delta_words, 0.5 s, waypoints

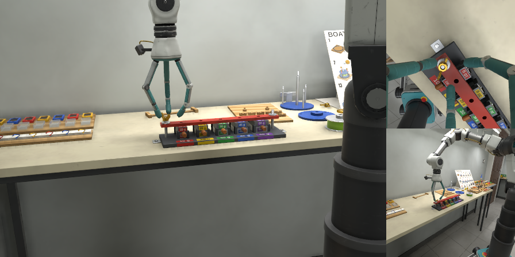R -74 261 1107, 0 100 -1, 81 0 58, 48, tips 0 -31 199, 27 15 200, -26 15 200. Base. Camera 342, -1 27 96, 100 3 0

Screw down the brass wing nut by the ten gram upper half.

R right 24 away 26 tipaway 0 close 1t500501500i500500500m500500500 B500500500
